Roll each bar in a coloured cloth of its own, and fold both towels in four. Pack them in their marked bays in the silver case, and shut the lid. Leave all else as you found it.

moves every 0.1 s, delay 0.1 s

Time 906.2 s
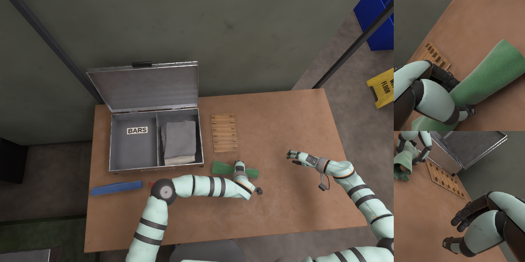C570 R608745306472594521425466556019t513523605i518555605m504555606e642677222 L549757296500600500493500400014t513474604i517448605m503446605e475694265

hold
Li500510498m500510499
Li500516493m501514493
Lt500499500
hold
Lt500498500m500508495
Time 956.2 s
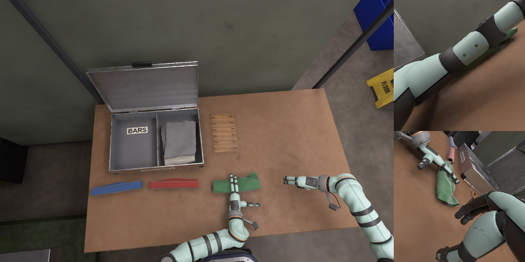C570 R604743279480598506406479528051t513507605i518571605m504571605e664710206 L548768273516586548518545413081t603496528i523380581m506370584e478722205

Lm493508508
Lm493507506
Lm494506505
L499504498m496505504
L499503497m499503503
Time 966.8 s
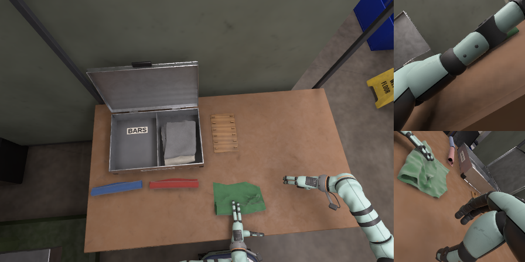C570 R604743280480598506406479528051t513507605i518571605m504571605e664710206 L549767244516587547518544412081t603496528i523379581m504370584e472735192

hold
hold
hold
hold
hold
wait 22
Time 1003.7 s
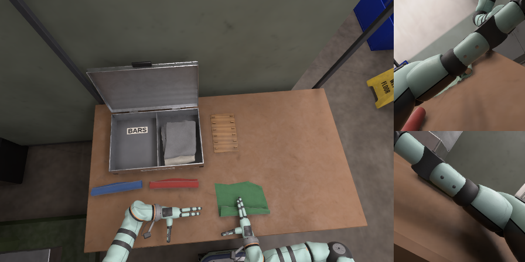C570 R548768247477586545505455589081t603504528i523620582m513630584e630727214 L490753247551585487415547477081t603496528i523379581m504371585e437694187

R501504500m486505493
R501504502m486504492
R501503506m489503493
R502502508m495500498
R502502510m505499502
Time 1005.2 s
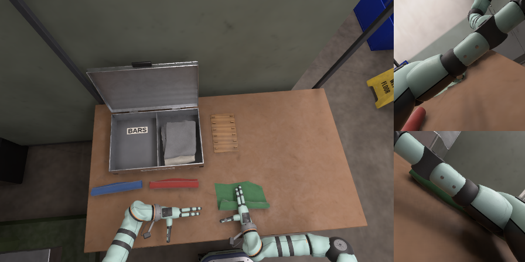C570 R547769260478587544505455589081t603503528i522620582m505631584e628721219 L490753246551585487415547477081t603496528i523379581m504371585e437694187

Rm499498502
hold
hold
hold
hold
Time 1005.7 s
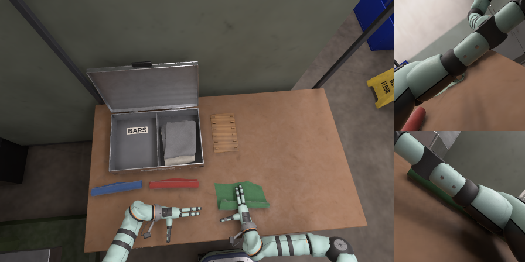C570 R547768260478587544505455589081t603503528i522620582m503629585e628721219 L490754246551585487415547477081t603496528i523379581m504371585e437694187

hold
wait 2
R501501500
R501498500
R501494500
R501489498
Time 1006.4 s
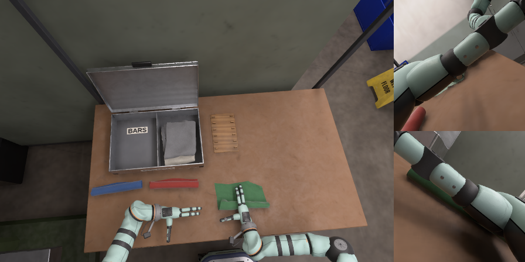C570 R547768261478587544505456590081t603503528i522620582m503629585e628721219 L490754247551585487415547476081t603496528i523379581m504371585e437694187

R502488491
R502490484e502502498
R502494477e502506496
R503496473e502511493
R503497471e502514491
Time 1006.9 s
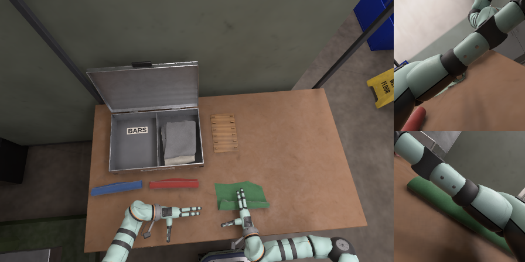C570 R547764254477587544505456590081t603503528i522620582m503629585e630722218 L490753247551585487415547476081t603496528i523379581m504371585e437694186

R503498473e501514490
R502502481e500510492
R501505491e499505496
R501507497e498502499
R501507501e498500501
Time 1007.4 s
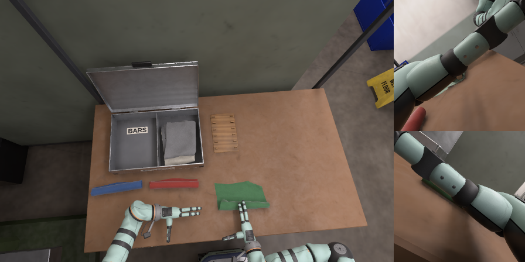C570 R548764243477587544505456590081t603503528i522620582m503629585e631728213 L490753247551585487415547477081t603496528i523379581m504371585e437694186

R501504507e498497503
R500502510e498494505
R500501512e498493505
R500501512e498492505
R501501512e498492506
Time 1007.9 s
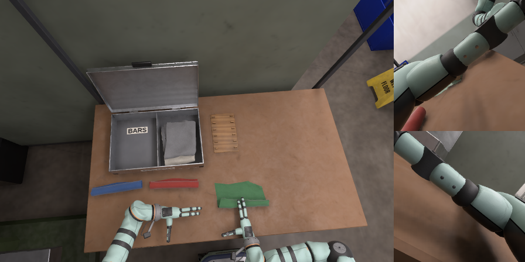C570 R548767247477587545505455589081t603503528i522621581m504631583e630727215 L490754247551585487415547476081t603496528i523379581m504371585e437694187

R501501512e498493506
R500501513e498494505
R500501513e497494504
R500501512e497493504
R501501512e497493505
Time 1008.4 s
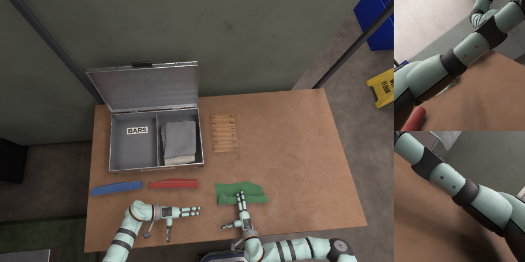C570 R548768255477587545505455589081t603503528i522621581m504631583e629723217 L490754247551585487415547476081t603496528i523379581m504371585e437694187

R501501512e497494505
R500500513e497495504
R500500513e497494504
R501500512e496494504
R500500512e496495503
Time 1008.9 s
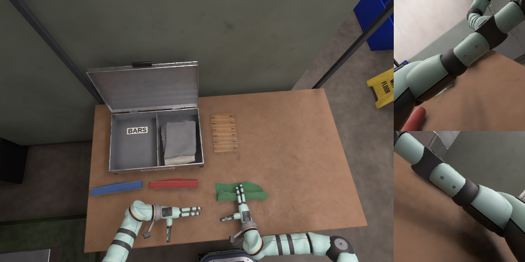C570 R547768262477587544505455589081t603503528i522620581m504631583e628720220 L490754247551585487415547476081t603496528i523379581m504371585e437694187

R500500513e496495503
R501500512e496495503
R501500512e496495503
R500500511e495496503
R500501509e496497503
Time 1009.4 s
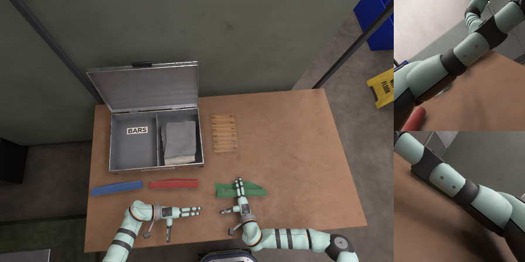C570 R547769269478587544505456589081t603503528i522620582m504630584e626717221 L490754247551585487415547477081t603496528i523379581m504371585e437694187

R501501506
R501500503
hold
hold
hold
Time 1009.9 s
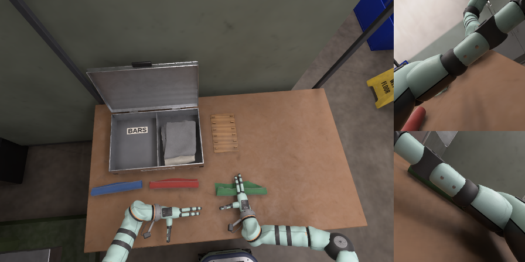C570 R547769272478587544505456589081t603503528i522620582m504629585e625716222 L490754247551585487415547476081t603496528i523379581m504371585e437694187

R501499499
R501497499
R501492500
R501488498
R501488491
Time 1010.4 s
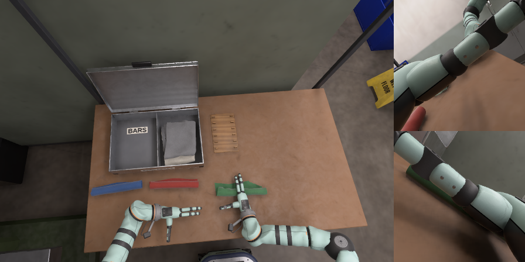C570 R547767273477587544505456590081t603503528i522620582m503629585e626715222 L490754247551585487415547476081t603496528i523379581m504371585e437694186

R502490483
R503494476e505503497
R502497473500499500500
R502499475
R502500479
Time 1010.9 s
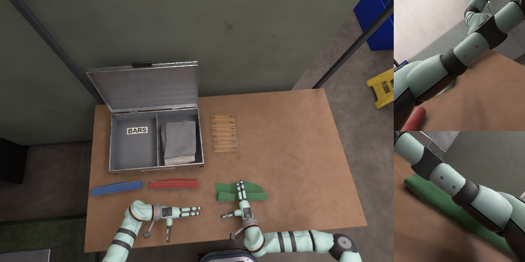C570 R547763263477587544504456590081t603503528i522620582m503629585e629717221 L490753247551585487415547477081t603496528i523379581m504371585e437694186

R502504488
R501507497
R500506503e497497502
R500503507
R500501511
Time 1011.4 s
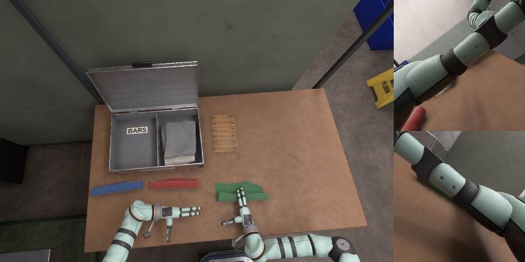C570 R548766258477587544504456590081t603503528i522620582m503629585e629720219 L490754247551585487415547476081t603496528i523379581m504371585e437694186

R500500512
R500499512
R501499512
R500499512
R500499512e496493505
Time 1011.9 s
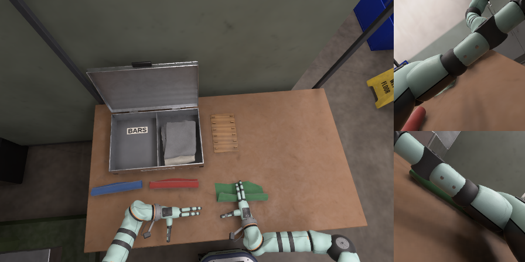C570 R547767265477587544504456590081t603503528i522620582m503629585e628718221 L490754247551585487415547476081t603496528i523379581m504371585e437694186

R501497509
R501494505
R501491502
R501490500
R501490499
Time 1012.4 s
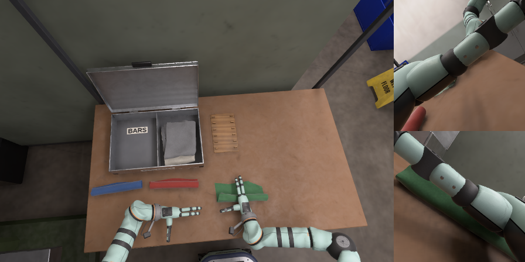C570 R547766270477587544504456590081t603503528i522620582m503629585e627715222 L490754247551585487415547476081t603496528i523379581m504371585e437694186

R500491499
R501494499
R501496499
hold
hold
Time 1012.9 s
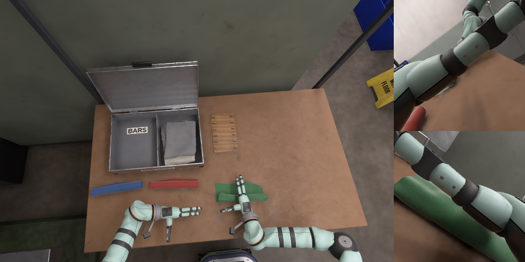C570 R547762270477587544504456590081t603503528i522620582m503629585e628714223 L490754247551585487415547476081t603496528i523379581m504371585e437694186

hold
R501497499
R501495498
R502494494
R502494489e503498500
R503496481e503502498
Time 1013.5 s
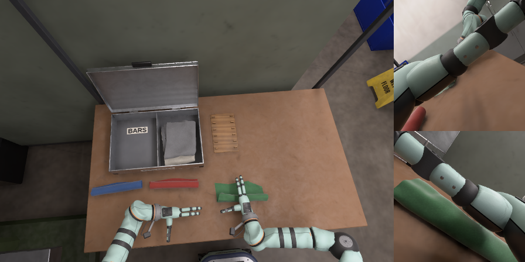C570 R547761269477587544504456590081t603503528i522620582m503629585e628714223 L490754247551585487415547476081t603496528i523379581m504371585e437694186

R503499475e504509495
R503500472e504512494
R502501472e503512493
R502501476e502511493
R502503481e501510494
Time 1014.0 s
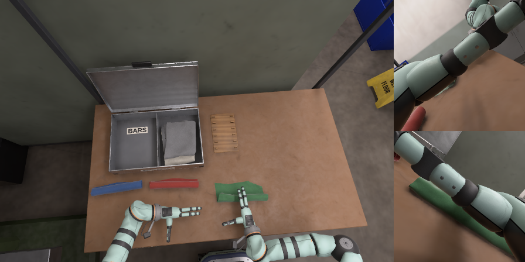C570 R548761256477587544504456590081t603503528i522620582m503629585e630718220 L490754247551585487415547476081t603496528i523379581m504371585e437694186

R502506489
R501507496
R501508499
R501508500
R500505503
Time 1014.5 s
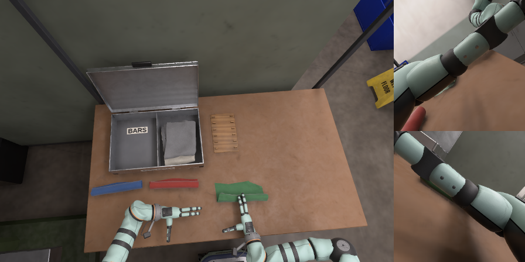C570 R548765251477587544504456590081t603503528i522620582m503629585e631722217 L490754247551585487415547476081t603496528i523379581m504371585e437694187

R500503506
R500502509
R500501512e498492506
R500501512e497491506
R500500512e498493505
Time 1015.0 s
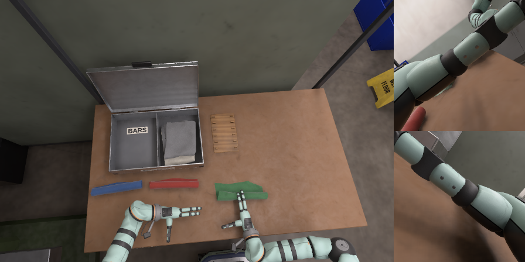C570 R548767254477587544504456590081t603503528i522621581m504630584e629721219 L490754247551585487415547476081t603496528i523379581m504371585e437694187

R500500512e498494504
R500500512e497494504
R500500512
R500500511
R500500512
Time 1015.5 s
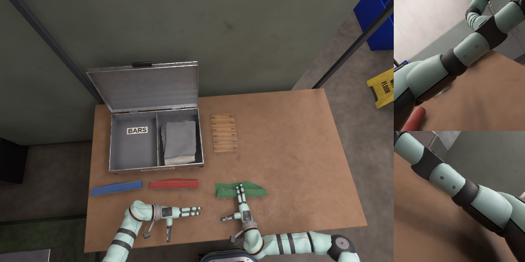C570 R547768262477587544504456590081t603503528i522621581m504630584e628718221 L490754247551585487415547476081t603496528i523379581m504371585e437694186

R500500513
R500501512
R500501512e496493504
R500500512
R500500512
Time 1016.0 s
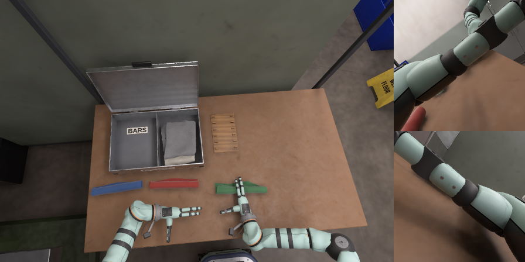C570 R547768269477587544504455589081t603503528i522620581m504630583e626715222 L490754247551585487415547476081t603496528i523379581m504371585e437694187

R500501512
R500500512
R500500510
R500501508
R500500505
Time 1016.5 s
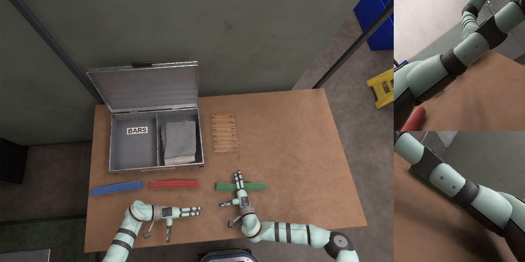C570 R547768276477587544504456590081t603503528i522620581m504630584e624713223 L490754247551585487415547476081t603496528i523379581m504371585e437694187

R501500503
hold
hold
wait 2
R501499499
R501498499
